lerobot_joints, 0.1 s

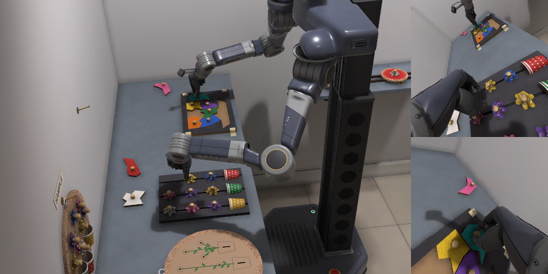R joints 82 43 -99 95 5 -87 91, 423 -417 820, 0 1 -100, 31 -95 -1, 4, tips 15 32 125, 16 57 126, 6 45 65, -10 42 58, -22 41 52. L joints 50 54 -81 74 87 -71 -68, 494 167 860, 0 0 -100, -12 99 0, 13, tips 15 -27 124, 15 -67 125, 6 -44 74, -10 -40 66, -21 -39 60. Torso joints 625. Base. Camera 457 1503 1992, -3 -80 -59, -99 8 -6
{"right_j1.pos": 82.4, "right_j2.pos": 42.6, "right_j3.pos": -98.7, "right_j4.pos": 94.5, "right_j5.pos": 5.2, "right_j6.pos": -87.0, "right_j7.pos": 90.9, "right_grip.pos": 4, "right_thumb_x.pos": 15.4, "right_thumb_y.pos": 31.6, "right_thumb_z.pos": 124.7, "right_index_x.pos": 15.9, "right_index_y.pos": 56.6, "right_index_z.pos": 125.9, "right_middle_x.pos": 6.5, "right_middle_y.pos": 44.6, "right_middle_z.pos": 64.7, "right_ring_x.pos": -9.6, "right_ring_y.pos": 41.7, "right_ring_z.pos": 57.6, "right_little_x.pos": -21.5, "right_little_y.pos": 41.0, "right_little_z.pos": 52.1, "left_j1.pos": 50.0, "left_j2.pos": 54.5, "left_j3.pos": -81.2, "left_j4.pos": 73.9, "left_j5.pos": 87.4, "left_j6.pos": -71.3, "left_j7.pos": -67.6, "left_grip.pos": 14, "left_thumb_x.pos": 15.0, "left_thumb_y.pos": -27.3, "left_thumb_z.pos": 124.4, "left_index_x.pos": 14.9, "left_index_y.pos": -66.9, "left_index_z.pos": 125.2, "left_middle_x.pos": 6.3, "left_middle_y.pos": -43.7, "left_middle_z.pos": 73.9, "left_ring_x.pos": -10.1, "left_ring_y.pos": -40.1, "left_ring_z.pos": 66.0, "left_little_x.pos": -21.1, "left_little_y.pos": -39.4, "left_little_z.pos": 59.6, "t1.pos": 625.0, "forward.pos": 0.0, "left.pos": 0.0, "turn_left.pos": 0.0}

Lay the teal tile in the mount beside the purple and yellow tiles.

{"right_j1.pos": 82.1, "right_j2.pos": 42.5, "right_j3.pos": -98.3, "right_j4.pos": 94.3, "right_j5.pos": 5.3, "right_j6.pos": -87.4, "right_j7.pos": 91.1, "right_grip.pos": 0, "right_thumb_x.pos": 16.0, "right_thumb_y.pos": 40.6, "right_thumb_z.pos": 122.5, "right_index_x.pos": 17.4, "right_index_y.pos": 47.4, "right_index_z.pos": 123.0, "right_middle_x.pos": 6.5, "right_middle_y.pos": 44.5, "right_middle_z.pos": 64.5, "right_ring_x.pos": -9.8, "right_ring_y.pos": 41.2, "right_ring_z.pos": 57.8, "right_little_x.pos": -20.7, "right_little_y.pos": 40.2, "right_little_z.pos": 52.9, "left_j1.pos": 50.0, "left_j2.pos": 54.5, "left_j3.pos": -81.2, "left_j4.pos": 73.9, "left_j5.pos": 87.4, "left_j6.pos": -71.3, "left_j7.pos": -67.6, "left_grip.pos": 13, "left_thumb_x.pos": 14.8, "left_thumb_y.pos": -27.6, "left_thumb_z.pos": 124.4, "left_index_x.pos": 14.8, "left_index_y.pos": -66.9, "left_index_z.pos": 125.6, "left_middle_x.pos": 6.4, "left_middle_y.pos": -43.7, "left_middle_z.pos": 73.8, "left_ring_x.pos": -10.1, "left_ring_y.pos": -40.0, "left_ring_z.pos": 66.0, "left_little_x.pos": -20.7, "left_little_y.pos": -39.4, "left_little_z.pos": 59.8, "t1.pos": 625.0, "forward.pos": 0.0, "left.pos": 0.0, "turn_left.pos": 0.0}
